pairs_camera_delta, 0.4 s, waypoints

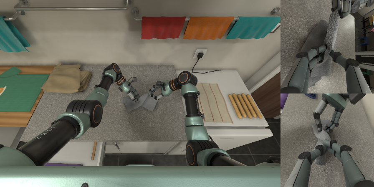R 69 1 757, -66 28 70, 0 -93 37, 0, tips 0 -7 146, 12 -2 146, -12 8 148. L -20 35 800, 58 68 45, 7 51 -86, 7, tips 0 12 146, 12 -11 147, -12 -11 147. Base. Head 0 56. Camera 911, 0 -56 -83

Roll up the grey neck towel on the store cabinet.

R: position x=+0 y=+0 z=+1 thumb thumb_x=+0 thumb_y=+18 thumb_z=-9 index index_x=+0 index_y=-10 index_z=-5 middle middle_x=+0 middle_y=-16 middle_z=-7 | L: position x=+0 y=-2 z=+0 rotation rx=+3.3 ry=-0.4 rz=+0.2 grip=-7 thumb thumb_x=+0 thumb_y=-9 thumb_z=+0 index index_x=+0 index_y=+8 index_z=+0 middle middle_x=+0 middle_y=+9 middle_z=+0 | base forward=+0 left=+0 turn_left=+0.0
